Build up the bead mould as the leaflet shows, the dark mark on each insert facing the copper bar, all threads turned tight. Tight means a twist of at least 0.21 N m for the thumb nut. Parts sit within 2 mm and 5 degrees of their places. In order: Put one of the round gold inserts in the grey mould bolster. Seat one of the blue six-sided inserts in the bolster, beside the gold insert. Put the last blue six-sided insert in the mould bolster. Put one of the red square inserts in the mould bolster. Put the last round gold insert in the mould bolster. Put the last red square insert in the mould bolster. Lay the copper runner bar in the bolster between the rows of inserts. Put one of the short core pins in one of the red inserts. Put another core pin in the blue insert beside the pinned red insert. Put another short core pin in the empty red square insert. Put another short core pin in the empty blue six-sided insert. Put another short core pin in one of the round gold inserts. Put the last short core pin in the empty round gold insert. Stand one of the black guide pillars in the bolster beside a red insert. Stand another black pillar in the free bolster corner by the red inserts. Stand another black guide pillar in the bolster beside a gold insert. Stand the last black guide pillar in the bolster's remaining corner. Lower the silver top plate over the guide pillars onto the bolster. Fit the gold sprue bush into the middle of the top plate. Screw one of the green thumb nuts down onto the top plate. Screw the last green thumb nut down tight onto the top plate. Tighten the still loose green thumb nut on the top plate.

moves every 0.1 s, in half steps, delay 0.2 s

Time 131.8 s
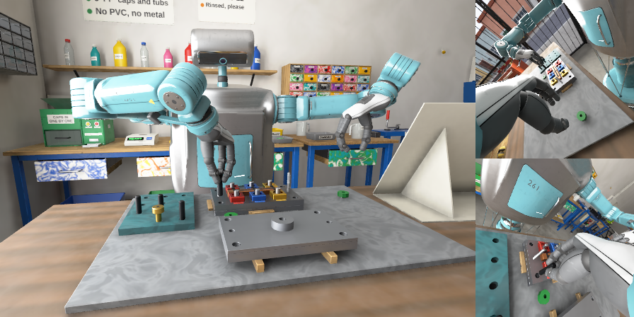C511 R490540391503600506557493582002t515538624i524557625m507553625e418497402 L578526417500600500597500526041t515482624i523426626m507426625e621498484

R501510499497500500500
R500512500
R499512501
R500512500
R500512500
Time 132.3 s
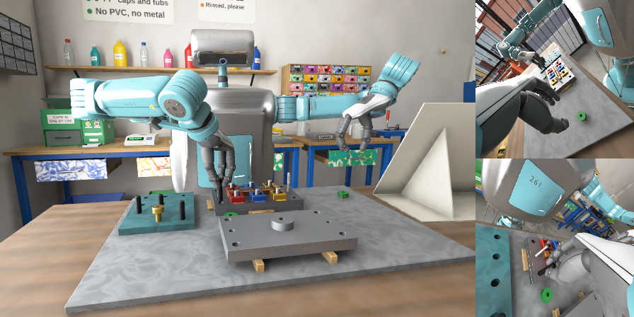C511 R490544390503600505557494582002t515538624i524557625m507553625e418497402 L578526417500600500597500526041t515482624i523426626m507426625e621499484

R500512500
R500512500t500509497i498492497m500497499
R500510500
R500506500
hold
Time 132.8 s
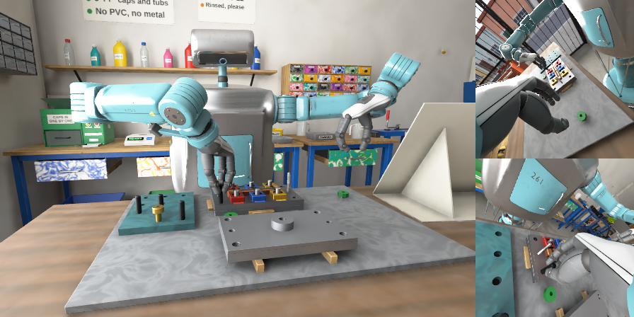C511 R490547390503600505557494582002t515538624i524557625m507554625e418499401 L578526417500600500597500526041t515482624i523426626m507426625e621499484

hold
R500500500500498500500t500507498i499494498m500498499
R500502500t500503499i499498499m500499499
Rt500499500i500501500m500501500
R500498500500502500500t500499500m500501500
R500486500t500498500i500502500m500502500
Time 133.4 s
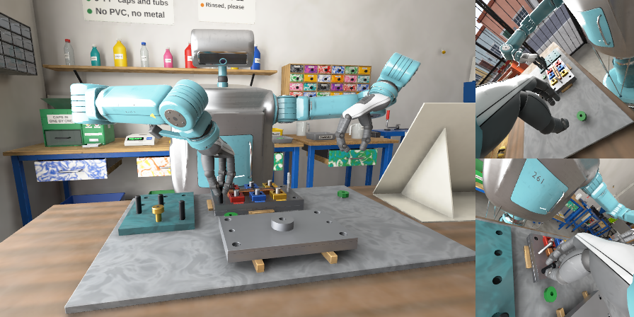C511 R490547390503600505557494582003t515537624i524557625m507554625e418499401 L578526417500600500597500526041t515482624i523426626m507426625e621499484

R499472499t500498500i500502500m500503500
R492466494t500495500i500505500m500507500
R480470486499500501500t500494500i500505500m500508500
R460482469497500503500m500507500e484484504
R443492455494500503500e479488504
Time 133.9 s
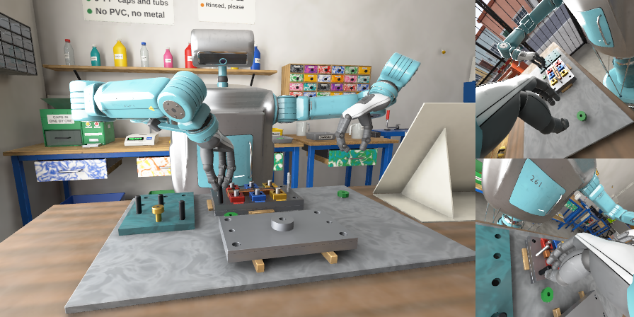C511 R489542390503600505557494582012t515533624i524562625m507559625e417497402 L578526417500600500597500526041t515482624i523426626m507426625e621499484

R433500448494500503500e476494504
R433504448494500503500e480498503
R450516459
R469530475497500503500
R486542489
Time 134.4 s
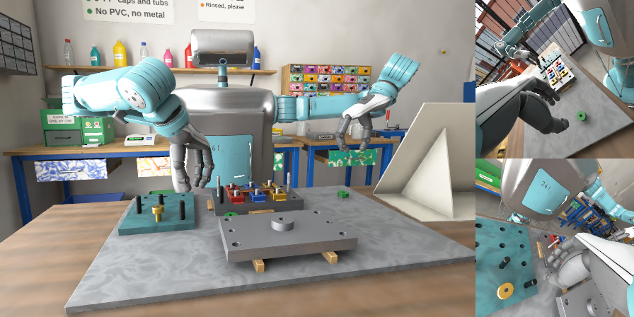C511 R474541378501600501558499582020t515530624i524565625m507564625e411496403 L578526417500600500597500526041t515482624i523426626m507426625e621498484

R496542496
R500532500
R501518501
hold
hold
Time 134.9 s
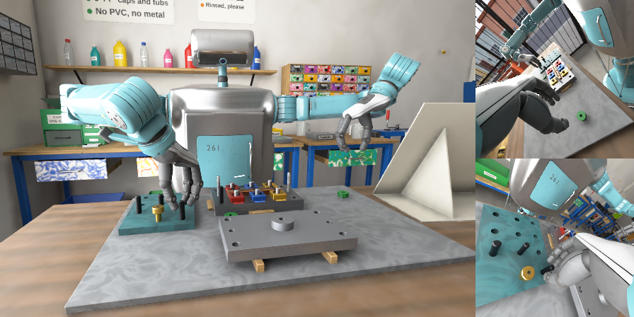C511 R471550376500600500557500582020t515529624i524565625m507564625e411500403 L578526417500600500597500526041t515482624i523426626m507426625e621498484

hold
hold
hold
hold
hold
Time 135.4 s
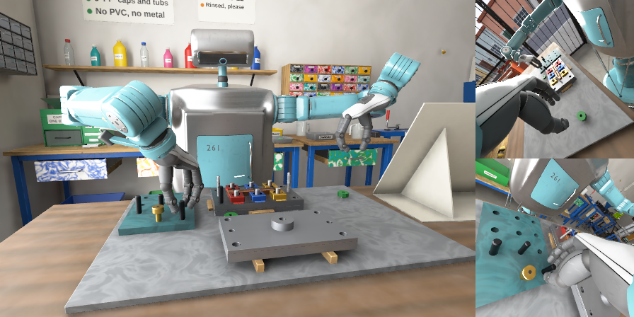C511 R471550376500600500557500582020t515529624i524565625m507564625e411500403 L578526417500600500597500526041t515482624i523426626m507426625e621498484

R503480503500504500500t501497500i499503500m500503500
R509458508500512500500t501491500i499508500m500509500
R524440521500530500500t500490500i500510500m500510500e479462507
R538436532500546500500
R551454542500560500500
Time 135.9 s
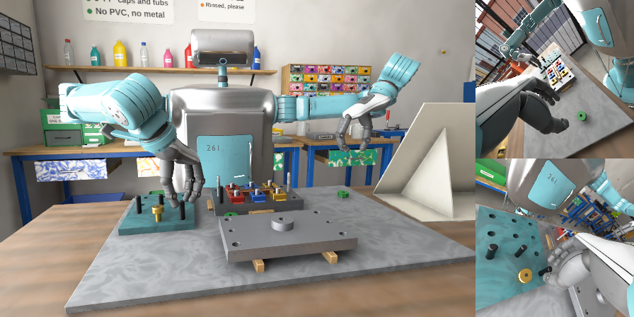C511 R473545377500600500563500578030t515525624i524569625m507570625e409496404 L578526417500600500597500526041t515482624i523426626m507426625e621498484

R555480547501568499500i500501500
R555496547501566499500e468474516
R550500541500560497500e477468514
R537510531500544497500
R521518518501526499500
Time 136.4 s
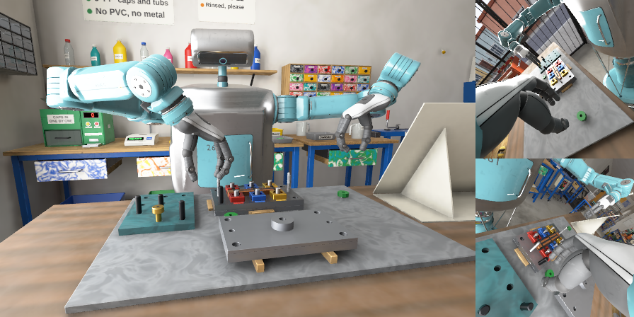C511 R486537388499600500594501534041t515519624i524575625m507575625e401488408 L578526417500600500597500526041t515482624i523426626m507426625e621498484

R510518507500512500500
R504512501
hold
hold
hold
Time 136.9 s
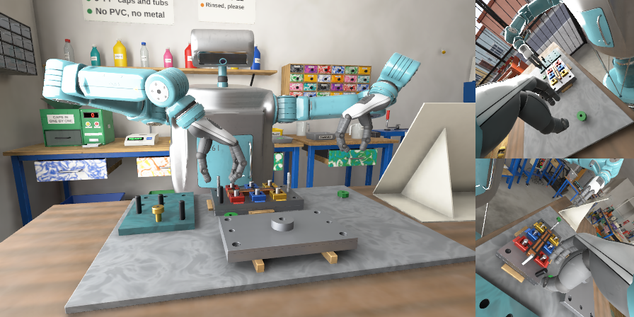C511 R490540391500600500599500517041t515519624i524575625m507575625e400487408 L578526417500600500597500526041t515482624i523426626m507426625e621499484

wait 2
R508500503
R518500504
R530500507
R534502506
R524504504
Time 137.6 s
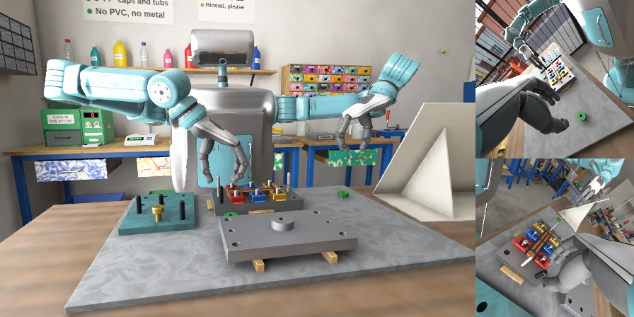C511 R493540392500600500599500517041t515519624i524575625m507575625e403487407 L578526417500600500597500526041t515482624i523426626m507426625e621499484

R510508501
R501514501
R500518500
R500516500
R500514500
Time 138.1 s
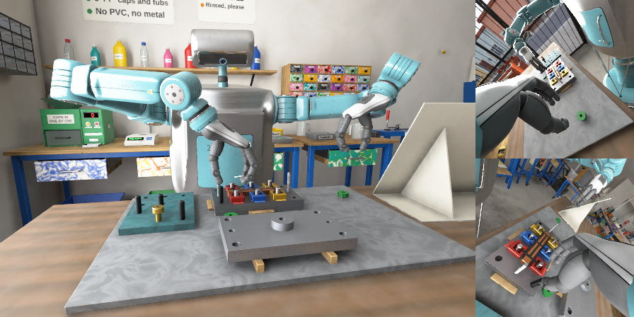C511 R497542392500600500598500517041t515519624i524575625m507575625e406488406 L578526417500600500597500526041t515482624i523426626m507426625e621499484

Re500500500
Rt501501501
hold
R499512499501500499500
hold
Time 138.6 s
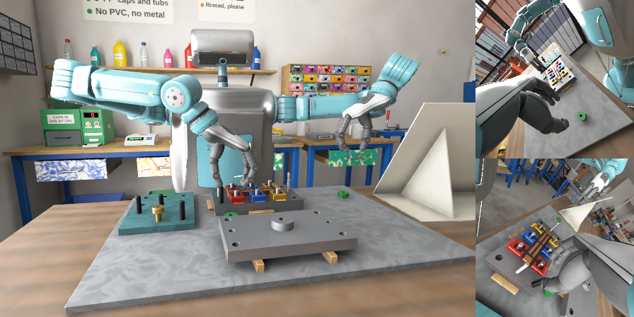C511 R497543392500600499599501517042t514518624i524575625m507575625e406487406 L578526417500600500597500526041t515482624i523426626m507426625e621498484

hold
Rt501501500
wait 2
R499506501t501502500
R499500501
R500490500
R499480499
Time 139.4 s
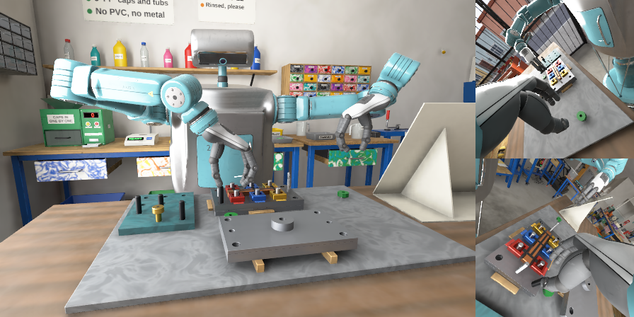C511 R497543392499600500599501517041t515519624i524575625m507575625e406487406 L578526417500600500597500526041t515482624i523426626m507426625e621499484

R489478492501496499500t501500500
R473484482500492500500t500499500
R446494466500486500500
R425498451500478500500t499499500e466518509
R411502442500474500500
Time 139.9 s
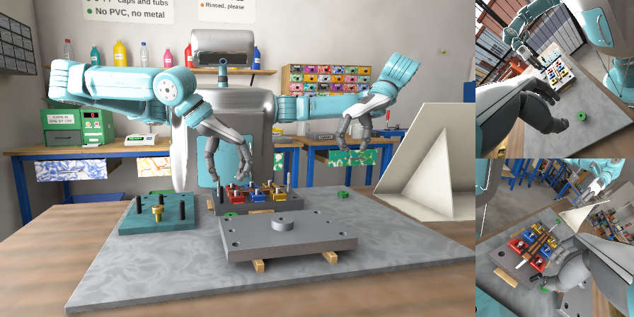C511 R491538389500600500597500523040t516519624i524575625m507575625e402488407 L578526417500600500597500526041t515482624i523426626m507426625e621498484

R414504442500474500500
R432520455500480500500
R453534470500486500500
R476546485
R492550494499498501500e499516499
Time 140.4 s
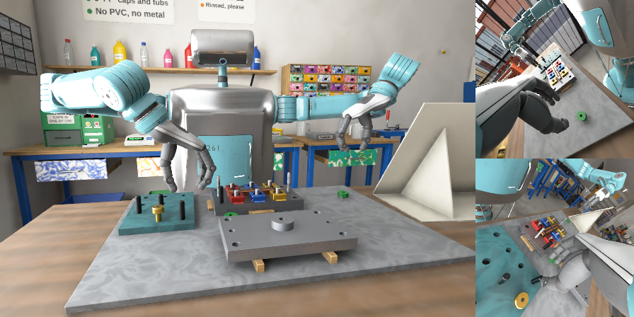C511 R472542377501600500591499541041t515519624i524575625m507575625e396495408 L578526417500600500597500526041t515482624i523426626m507426625e621499484

R500538500
R500520500
R500508500
hold
hold
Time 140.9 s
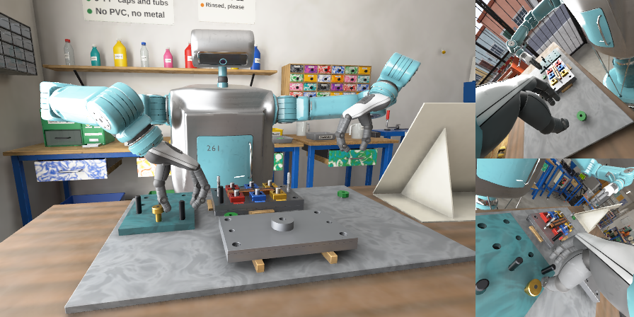C511 R471550376500600500591500542041t515519624i524575625m507575625e396498408 L578526417500600500597500526041t515482624i523426626m507426625e621499484

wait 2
R501500499501498501500t500505500i500495500m500495500
hold
R500502500500498500500i500495500
Rt500504500i500495500m500495500
R500500500t500504500i500495500m500495500
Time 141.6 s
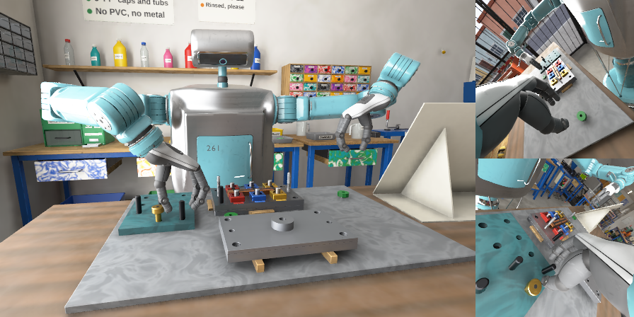C511 R471550376500600500590500543033t515523624i524571625m507571625e397498408 L578526417500600500597500526041t515482624i523426626m507426625e621499484

Rt500504500i500495500
Rt500504500i500494500m500495500
Rt500504500i500494500m500495500
Rt500504500i500494500m500495500
Rt500504500i500494500m500495500
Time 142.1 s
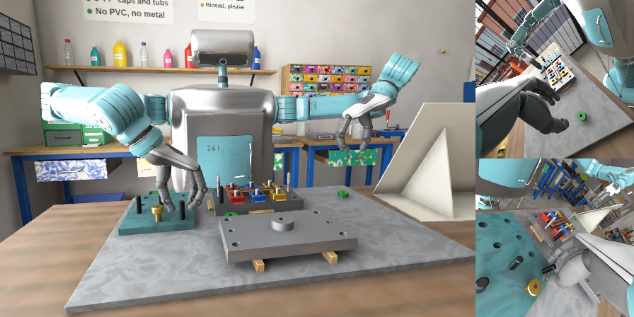C511 R471550376500600500590500543021t515528624i524563626m507564625e397498408 L578526417500600500597500526041t515482624i523426626m507426625e621499484

R500500500500502500500t500504500i500494500m500495500
Rt500504500i500494500m500495500
Rt500505500i500494500m500495500
Rt500505500i500495499m500495500
Rt500501500i499497499m500499500
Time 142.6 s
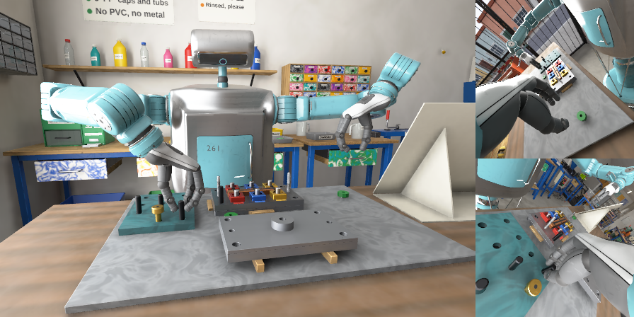C511 R471550376500600500591500542007t516534624i524555626m507557625e397498408 L578526417500600500597500526041t515482624i523426626m507426625e621499484

Rt500505498i499497498m499498498
R500500500t501510496i498496498m499496497
R500494500t501512496i498495498m499495497
R500476500
R500456500i499494498
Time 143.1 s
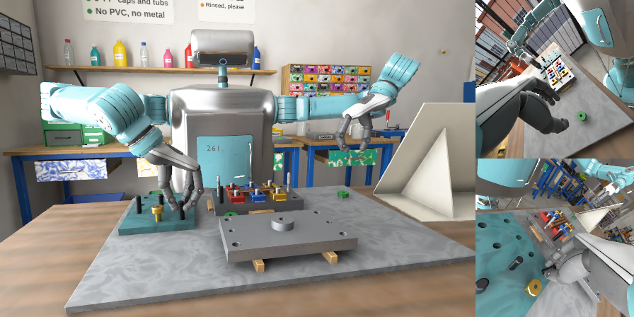C511 R471550376500600500591500542003t516536624i524552625m506555625e397498408 L578526417500600500597500526041t515482624i523426626m507426625e621499484

R503434506m500495498
R507422518e496464507
R517436548501500499500e490464510
R528462576504500496500e482478513
R538486600506500494500e477486514
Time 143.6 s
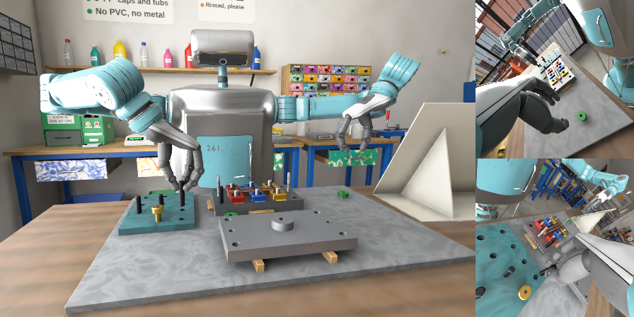C511 R472536378500600500591500542002t515536624i524551625m506555625e396491409 L578526417500600500597500526041t515482624i523426626m507426625e621499484

R544498614504500493500
R543500613503500494500
R537506602504500496500
R527520572504500496500
R518534544e503506497
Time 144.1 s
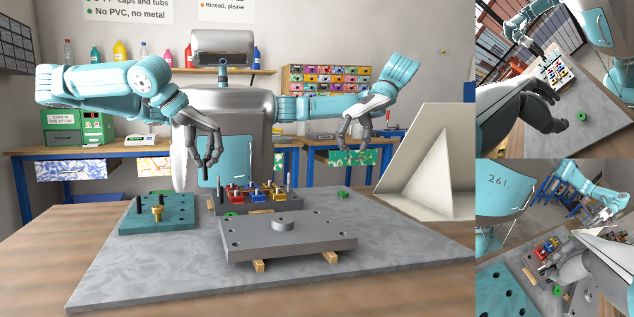C511 R483533405504600503591495542002t515536624i524551625m506555625e392488411 L578526417500600500597500526041t515482624i523426626m507426625e621499484

R509532520
R501520507
hold
hold
hold
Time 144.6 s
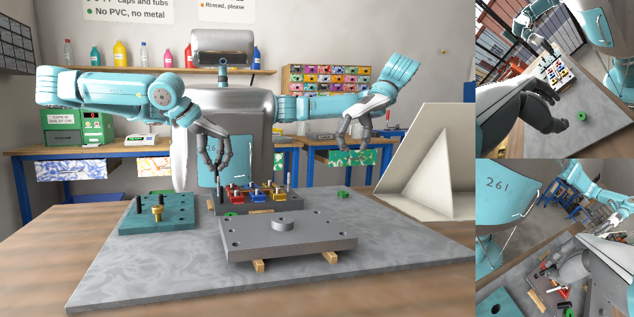C511 R486539414506600504590493542002t515536624i524551625m506555625e392490411 L578526417500600500597500526041t515482624i523426626m507426625e621498484

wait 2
R500504500
R500508500
R501510501500500503500
R501510501
R501512501500500503500
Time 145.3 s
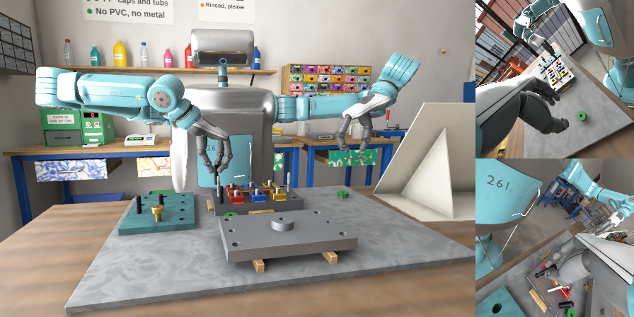C511 R486540413506600504590493542002t515536624i524551625m506555625e393490411 L578526417500600500597500526041t515482624i523426626m507426625e621498484

R501512501500500503500
R500512500
R500512500
R500512500
R500510500
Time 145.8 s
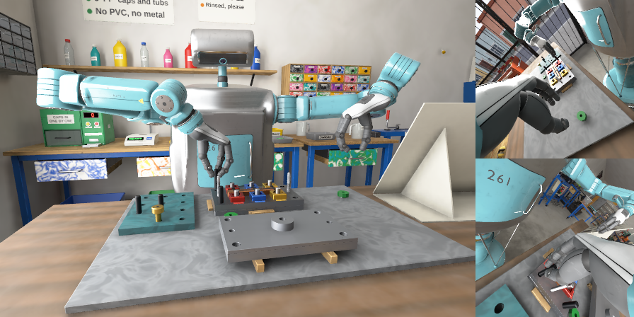C511 R486543414503600504591495542002t515536624i524551625m506555625e394491410 L578526417500600500597500526041t515482624i523426626m507426625e621498484

R500510500
R500512500
R500512500
hold
R500502500t500510497i498496499m500494497
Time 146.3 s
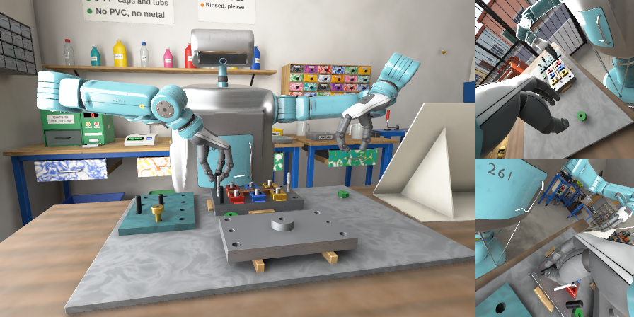C511 R486546414503600504591495542002t515536624i524551625m506555625e394493410 L578526417500600500597500526041t515482624i523426626m507426625e621498484

hold
hold
R500500500500498500500t500505499i500498499m500497499
Rt501500500i501500500m499500500
Rt500499500i500501500m500501500
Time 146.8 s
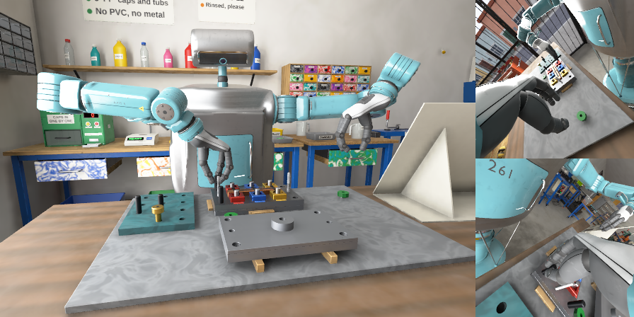C511 R486547414504600504591495542002t515536624i524552626m507555625e394493410 L578526417500600500597500526041t515482624i523426626m507426625e621498484

R500498500500502500500t500499500i500502500m500502500
R500484500t500498500i500503500m500502500
R499470499t500498500i500503500m500503500e499480504
R496466496500502500500t500493500i500511500m500507500
R489472489499506501500t500495500m500506500
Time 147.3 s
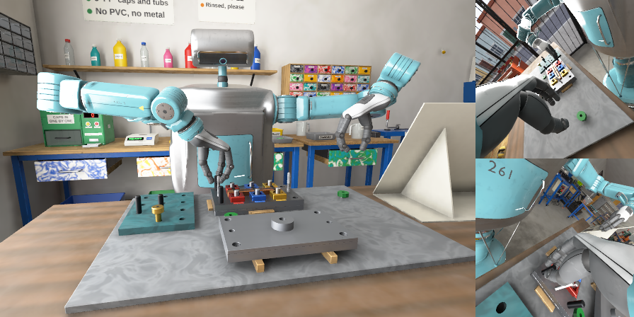C511 R486545414504600504591495542007t515534624i524554626m506558626e394491410 L578526417500600500597500526041t515482624i523426626m507426625e621498484

R470484470499516501500t500498500
R449494449500526503500
R428500431499536504500
R418502421499544504500e439498544
R416500420496546504500
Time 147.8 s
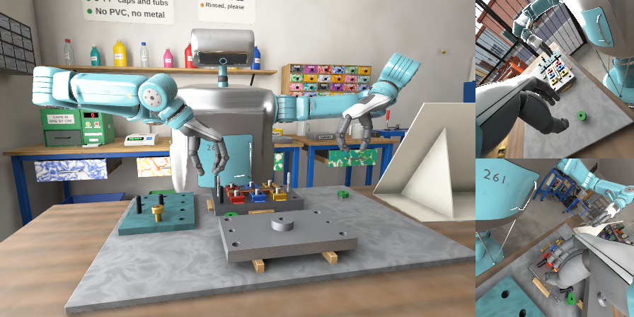C511 R478540406503600503596497529020t515529624i524564626m506564625e385490416 L578526417500600500597500526041t515482624i523426626m507426625e621498484

R421500424496542504500
R438512441497532503500
R460526461499520501500
R480540480499510501500
R493546493
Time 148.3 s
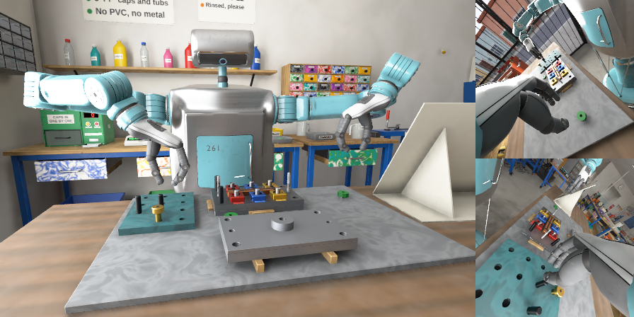C511 R459542388501600501600499494020t515530624i524564626m506564625e374492425 L578526417500600500597500526041t515482624i523426626m507426625e621499484

R500536500
R501520499
R501508501
hold
hold
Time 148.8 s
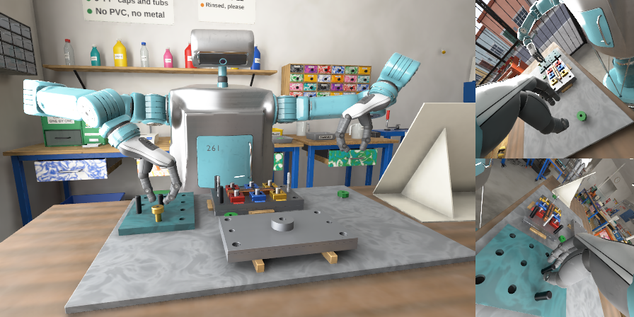C511 R457550386500600500600500491020t515530624i524564626m506564625e374495425 L578526417500600500597500526041t515482624i523426626m507426625e621499484

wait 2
R499498499500502500500t500505500i499494500m500495500
R499498499500504500500
Rt500505500i500494500m500495500
R500500500500500500500t500505500i500494500m500494500
Rt500505500i500494500m500495500
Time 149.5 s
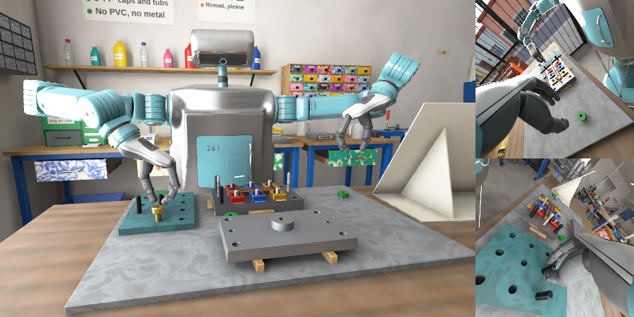C511 R457550386500600500599500490010t515534624i524559626m506560626e373495425 L578526417500600500597500526041t515482624i523426626m507426625e621499484

Rt500505500i500493500m500494500
R500502500500498500500t500502499i500497499m500499499
Rt500507497i499497498m500497498
R500500500t501511496i498496497m500496497
R500494500t501512496
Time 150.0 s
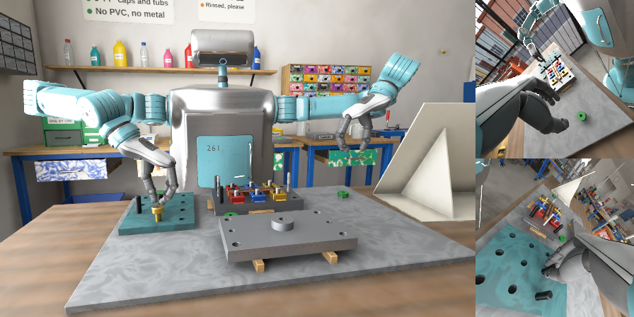C511 R457550386500600500600500491004t515536625i524554626m506556626e373495425 L578526417500600500597500526041t515482624i523426626m507426625e621499484

R500476500i499495498m500495498
R500458500e499480504
R507434501e504468501
R518416504t501510497m499494497
R545414508
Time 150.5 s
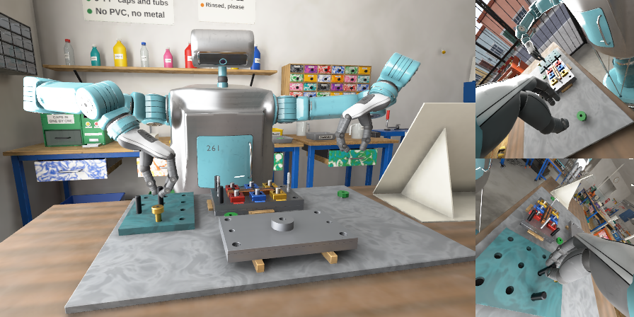C511 R457542386500600500600500491003t515538624i525555625m507556626e374491425 L578526417500600500597500526041t515482624i523426626m507426625e621499484

R575426513501500499500
R603454518500500497500e564460459
R620478521500500494500e578460456
R625494522
R626500521501500496500
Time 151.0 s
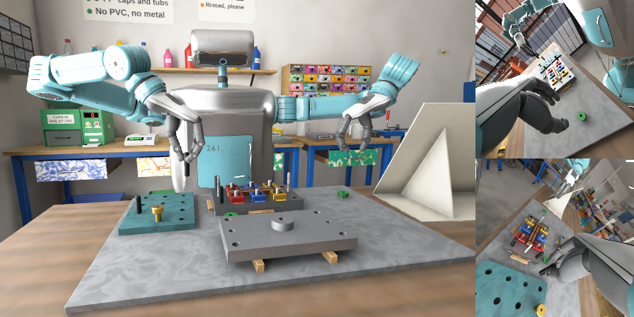C511 R478526390502600500600498491002t516538624i524555625m506556625e387481417 L578526417500600500597500526041t515482624i523426626m507426625e621499484

R627502522500500494500e602478463
R627500522e605478471
R627500522499500496500e610478480
R625506522500500494500e613488486
R616522520500500494500e602500491
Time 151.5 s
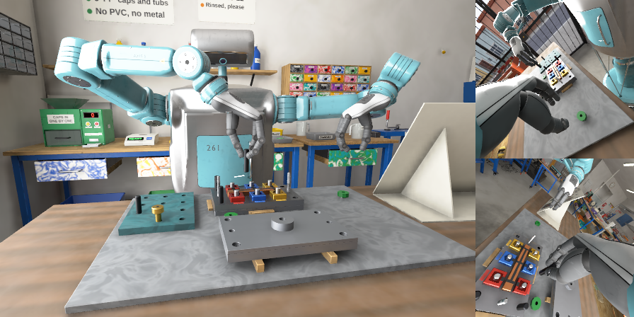C511 R512526395504600501600496491002t516538624i524555625m506556625e415475407 L578526417500600500597500526041t515482624i523426626m507426625e621498484

R602542517e595516493
R572554510e569520496
R542556506
R518542501499500496500
R506522500
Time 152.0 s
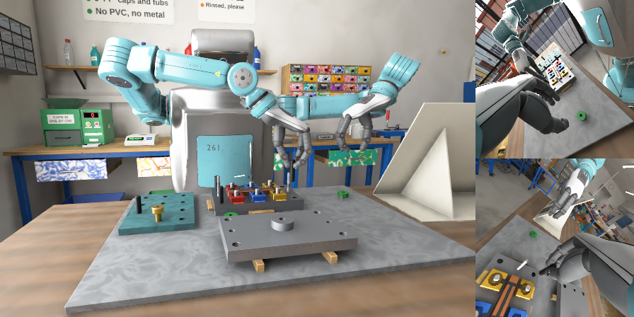C511 R534536399506600501599494491002t516538624i524555625m506556625e436478405 L578526417500600500597500526041t515482624i523426626m507426625e621498484

R499508499
hold
hold
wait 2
R500502500
R500506500500500503500
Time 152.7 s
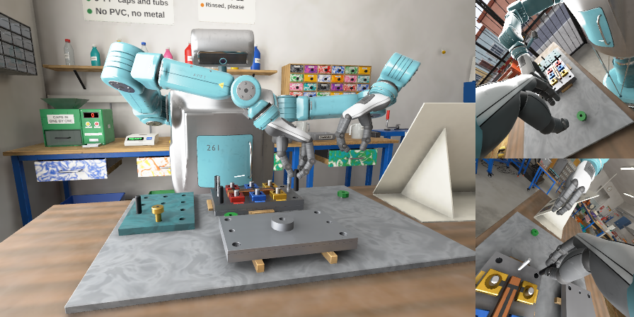C511 R535539399508600500599492491002t516538624i524555625m506556625e437479405 L578526417500600500597500526041t515482624i523426626m507426625e621498484

R500510503499500504500
R500512503
R500512503497500503500
R499512501
R501512501500500503500
